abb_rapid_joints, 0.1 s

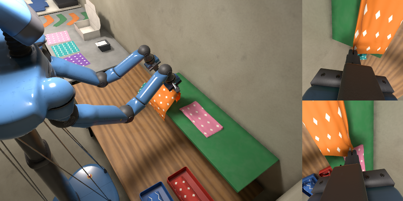R joints -10 46 78 -5 -96 -81, 749 -119 436, 48 -1 -88, 88 -1 48, 3. L joints -11 46 78 -5 -96 -81, 750 106 437, 48 0 -87, -87 1 -48, 3. Torso joints 845. Base. Camera 73 -854 1348, 38 58 -72, 85 -53 2
T_ROB_R: MoveAbsJ [-10.0,46.1,78.2,-5.2,-95.9,-81.4], vmax, fine, tool0;
T_ROB_R: g_MoveTo 2.5;
T_ROB_L: MoveAbsJ [-11.0,46.4,77.7,-5.2,-95.5,-81.2], vmax, fine, tool0;
T_ROB_L: g_MoveTo 2.5;
Set_torso [844.8];
Set_base [0.0,0.0,0.0];

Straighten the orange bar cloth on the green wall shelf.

T_ROB_R: MoveAbsJ [-9.6,49.4,71.9,-4.8,-94.1,-81.4], vmax, fine, tool0;
T_ROB_R: g_MoveTo 0.0;
T_ROB_L: MoveAbsJ [-10.6,49.9,71.1,-4.7,-93.7,-81.2], vmax, fine, tool0;
T_ROB_L: g_MoveTo 0.0;
Set_base [0.0,-0.1,0.0];
